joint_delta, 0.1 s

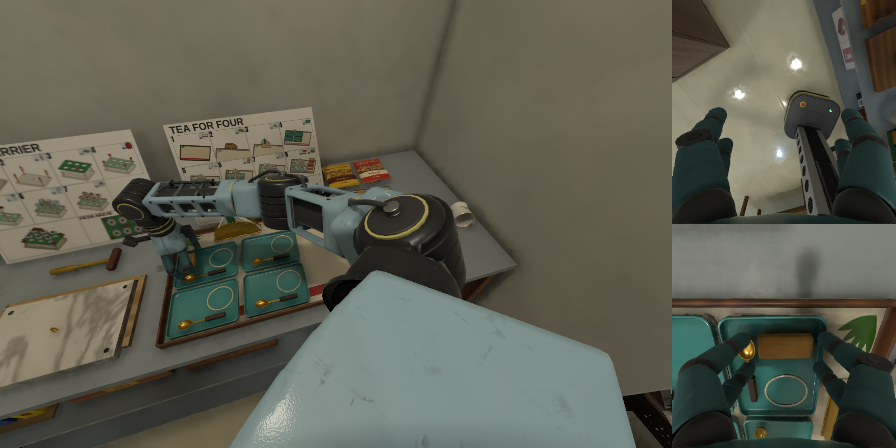R joints 62 28 -62 56 62 -87 72, 592 -247 834, 0 0 -100, 65 -76 0, 68, tips 18 -42 131, 19 42 131, -19 41 131, -19 -41 131. L joints 58 89 -44 130 -82 101 -35, 347 331 1031, 0 0 -100, 22 -98 0, 112, tips 19 66 131, 19 -66 131, -19 -66 131, -19 66 131. Torso joints 701. Base. Head -67 49. Camera 85 -71 1398, 26 -60 -75, -92 -40 0

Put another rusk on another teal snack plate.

R506512505525504482509499t500500500i500500500m500500500r500500500 B500500500
